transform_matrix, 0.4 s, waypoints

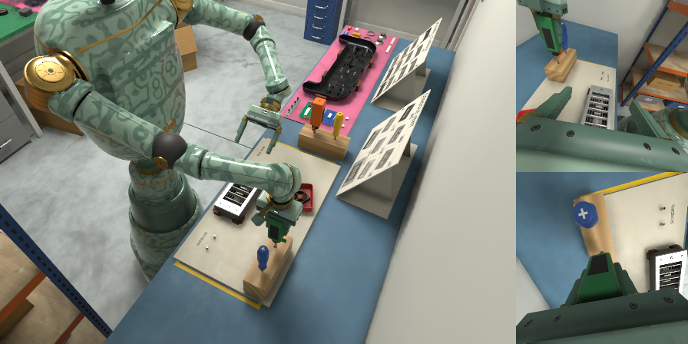R 599 -138 189, -1 1 -100, -100 1 1, 42. L 402 89 223, 0 -87 -50, -100 0 0, 104. Base. Camera 803 -659 1057, -30 59 -75, 89 46 1
right matrix: -0.007 -1.000 -0.005 0.599 -1.000 0.007 0.010 -0.138 -0.010 0.005 -1.000 0.189; gripper: 0.042
left matrix: -0.001 -1.000 0.005 0.402 -0.497 -0.003 -0.867 0.089 0.867 -0.003 -0.497 0.223; gripper: 0.104
base: 0.000 0.000 0.000

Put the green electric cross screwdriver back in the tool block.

right matrix: -0.006 -1.000 -0.004 0.598 -1.000 0.006 0.012 -0.137 -0.012 0.004 -1.000 0.180; gripper: 0.032
left matrix: -0.003 -1.000 0.006 0.402 -0.498 -0.004 -0.867 0.089 0.867 -0.006 -0.498 0.223
